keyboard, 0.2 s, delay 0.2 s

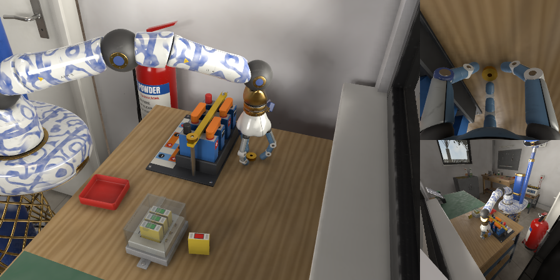R 118 674 817, 1 100 0, 42 0 -91, 45, tips 0 -31 146, 27 15 146, -27 15 147. Base. Camera 692, 0 61 80, 100 0 0

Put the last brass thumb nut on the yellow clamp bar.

> x21 thumb 0 10 -1 index -8 -5 -1 middle 7 -4 -1
